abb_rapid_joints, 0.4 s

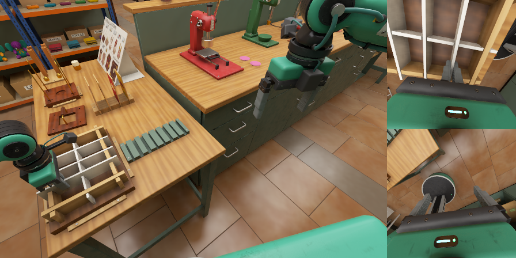R joints 133 65 -108 127 -63 97 -119, 405 -295 307, 0 0 -100, 0 -100 0, 110. L joints 82 67 -91 123 83 -84 -12, 465 315 71, 0 -1 -100, -93 -38 1, 5. Torso joints 579. Base. Camera 133 -18 572, 68 -15 -72, -22 -98 0
T_ROB_R: MoveAbsJ [133.4,65.5,-107.7,127.3,-62.8,97.1,-119.2], vmax, fine, tool0;
T_ROB_R: g_MoveTo 110.0;
T_ROB_L: MoveAbsJ [82.4,67.4,-90.9,123.2,83.5,-84.4,-11.8], vmax, fine, tool0;
T_ROB_L: g_MoveTo 5.4;
Set_torso [579.1];
Set_base [0.0,0.0,0.0];

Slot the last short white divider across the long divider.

T_ROB_L: MoveAbsJ [81.3,67.3,-91.4,123.0,82.3,-83.3,-11.8], vmax, fine, tool0;
T_ROB_L: g_MoveTo 0.4;
Set_base [-0.1,0.0,0.0];
